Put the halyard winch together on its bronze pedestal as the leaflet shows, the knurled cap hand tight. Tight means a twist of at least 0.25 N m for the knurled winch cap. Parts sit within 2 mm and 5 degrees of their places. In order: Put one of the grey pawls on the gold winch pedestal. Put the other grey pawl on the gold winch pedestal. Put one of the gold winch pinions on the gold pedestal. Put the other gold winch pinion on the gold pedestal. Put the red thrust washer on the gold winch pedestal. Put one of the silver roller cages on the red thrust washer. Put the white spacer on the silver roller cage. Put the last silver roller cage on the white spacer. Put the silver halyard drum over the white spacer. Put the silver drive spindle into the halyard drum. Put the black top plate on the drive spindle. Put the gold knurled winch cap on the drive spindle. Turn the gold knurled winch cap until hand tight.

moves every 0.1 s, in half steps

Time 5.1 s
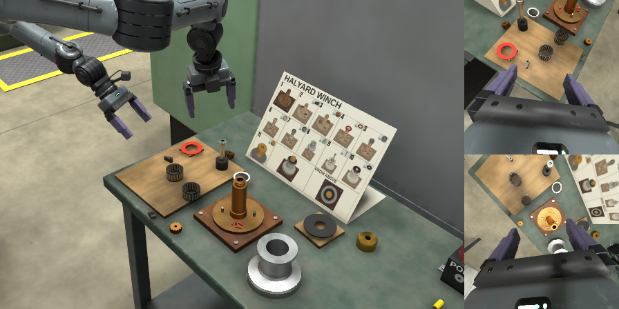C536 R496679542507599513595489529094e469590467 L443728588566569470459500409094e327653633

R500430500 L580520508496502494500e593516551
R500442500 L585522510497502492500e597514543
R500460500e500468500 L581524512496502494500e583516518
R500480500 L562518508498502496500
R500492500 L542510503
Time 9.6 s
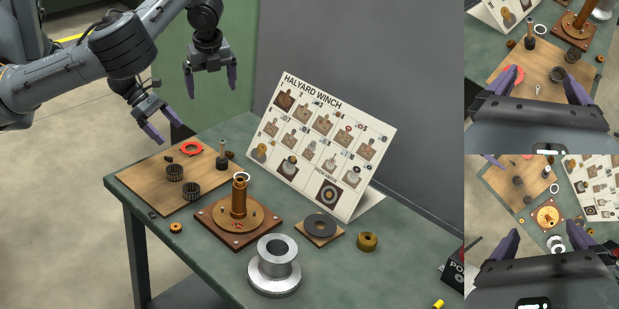C536 R496667542507599513595490529094e460602467 L465733591569564467457500410094e355705658

R500502500e498502502 Le504506502
hold
hold
hold
hold
L498506498503500508460
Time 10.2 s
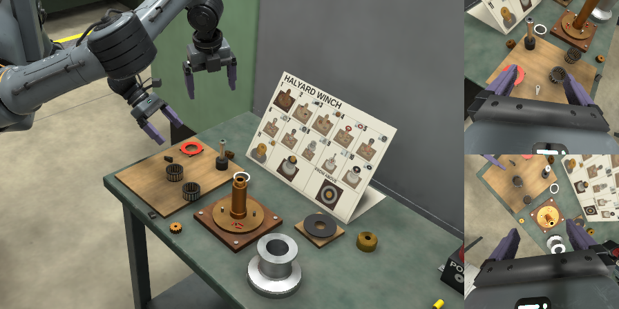C536 R496667542507599513595490529094e459603467 L465733591569564467457500410094e356706658

L496516500507500515460
L498544502507500517460
R500500500 L496574500507500517500
L496572500507500513460
L496552500505500508460
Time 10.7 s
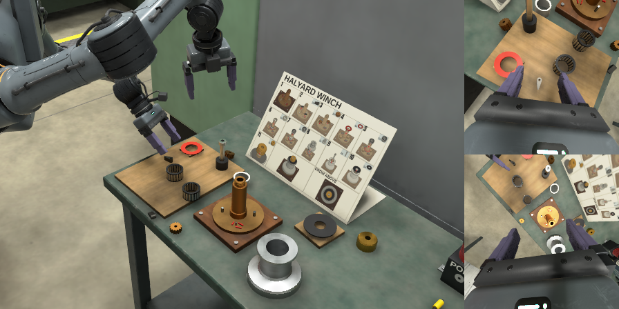C536 R496667542507599513595490529094e459603467 L464747590560575472457500410063e362708656

L498528502502500504464
hold
hold
hold
hold
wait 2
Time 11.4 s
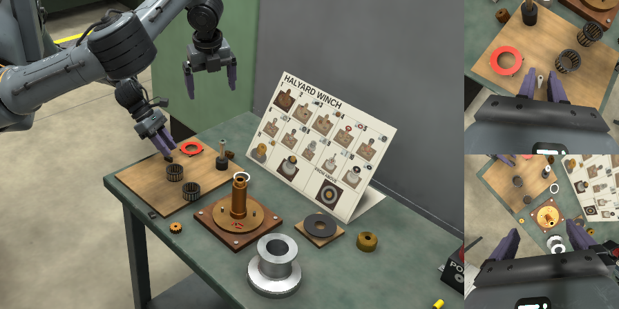C536 R496667542507599513595490529094e459603467 L464750591558576472457500410027e361709656

L504512496
L508526495
L508530495
L506524496
L504512498
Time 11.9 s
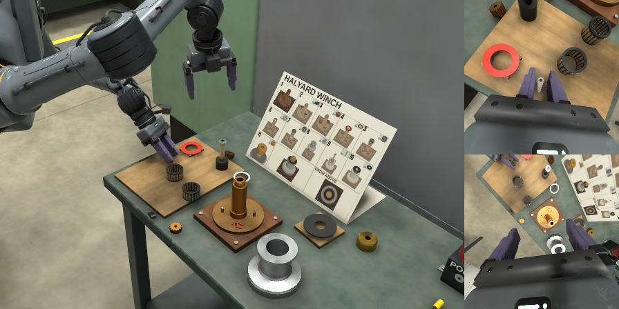C536 R496667542507599513595490529094e459603467 L466756590558577472457500410027e361710654

L500504500
hold
L500500500500500500473
hold
hold
hold
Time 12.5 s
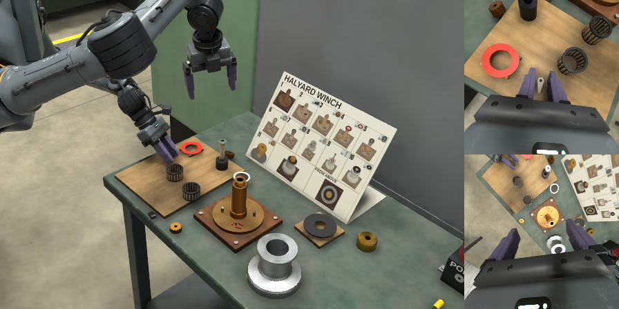C536 R496667542507599513595490529094e459603467 L466756590558576472457500410026e361710654

hold
hold
hold
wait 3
L506478496e512506495
L521458491e535510490
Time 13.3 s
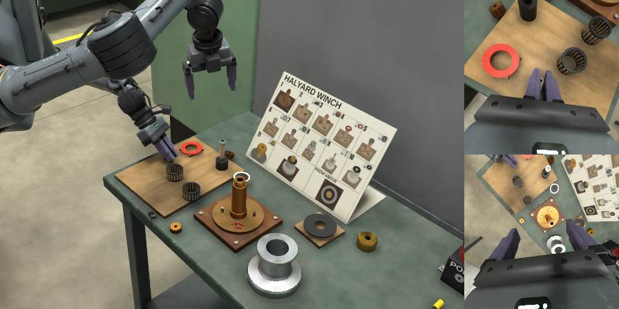C536 R496667542507599513595490529094e459603467 L466754589558576472457500410012e362711653

L552460478e568518475
L583472464e595522455
L598480453e604518445
L598484451500502500500e602510443
L594486447e594502441
